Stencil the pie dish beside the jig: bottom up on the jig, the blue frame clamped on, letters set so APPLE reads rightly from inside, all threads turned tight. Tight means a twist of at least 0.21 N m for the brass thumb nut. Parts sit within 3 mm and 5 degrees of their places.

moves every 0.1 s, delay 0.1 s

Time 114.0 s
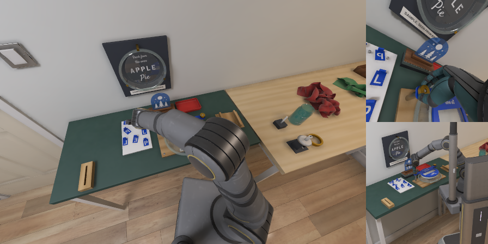C553 R470644351500600501531499595018t511525604i520553605m505558605e515558278

R502499500500506501500
R502499501500508500500
R502499500500509500500
R502499500500508500500
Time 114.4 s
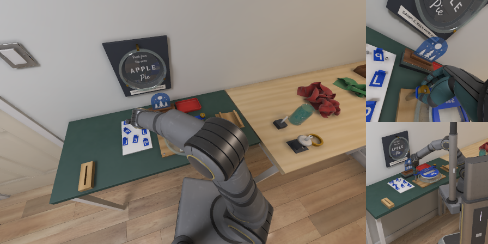C553 R470644351499600501535499594018t511525604i520553605m505558605e515559278

R502499500500506500500
R501499500500499500500
hold
hold
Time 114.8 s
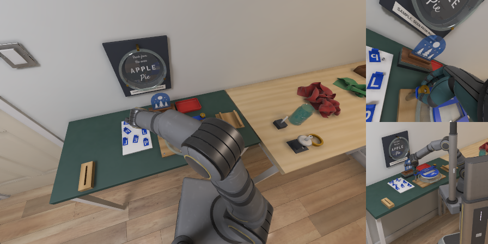C553 R471644351500600501540499592019t511525604i520553605m505558605e514559278

hold
hold
R501499500500504500500
R501499500500508500500
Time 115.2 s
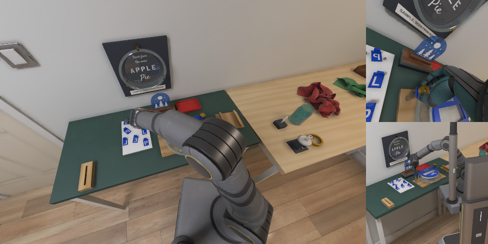C553 R470644351500600501537499593018t512525604i519553605m505558605e514559278

R501499500500510500500
R501499500500511500500
R502499500500512500500
R501499500500498500500t511525490m499484493
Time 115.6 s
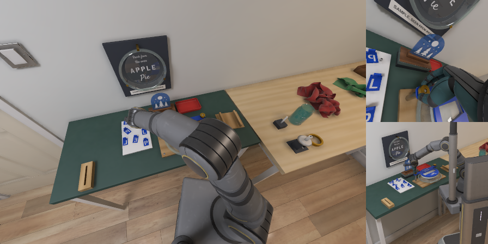C553 R470644351500600501545499589019t511525604i520553605m505558605e513560278

hold
Rt504523491i499489496m499481492
Rt497517493i499488496m499480492
Rt493509496m500485495
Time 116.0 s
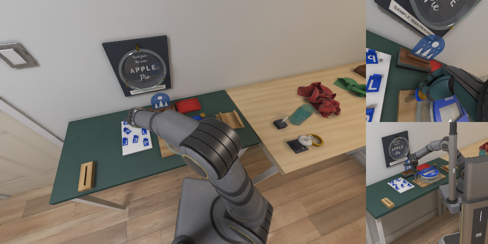C553 R470644352500600501543499590000t524543597i519549604m505554604e513560278

R501499499500500500500
Rt493509496m501485494
Ri498490497
Rt493510495i498489496m499485493
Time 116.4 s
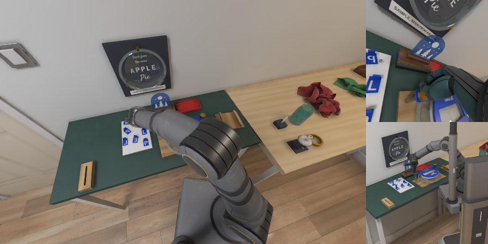C553 R470643352500600502543499590000t523543598i519548604m506553605e513560279

Rt493511495
R501499496t495508496i499491496m498487494
R501499495t494495502i501501500m499496498
R501499494t491477505i501513501m500509500
Rt490469505i501516501m500513500
Rt489466505i501515501m500513500
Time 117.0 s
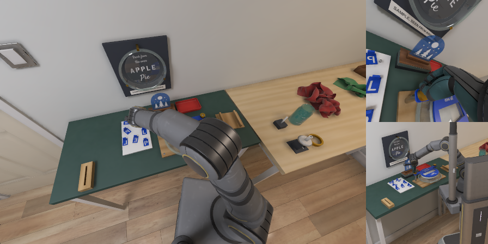C553 R470643352500600502543499590005t523538600i519555605m507557605e513560278

Rt487470503i501508500m499507500
Rt494487501i500503500
R500500500t499500501m499500500
Rt502505500
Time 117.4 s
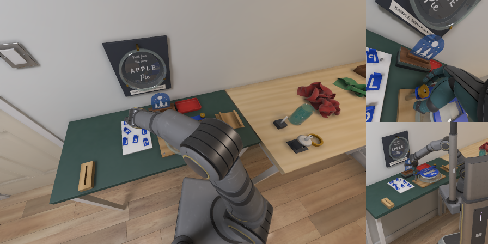C553 R470643351500600501543499590047t511507604i520566605m506566605e513560278

Rt502505500
Rt501503500
hold
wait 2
R503500500499492500500
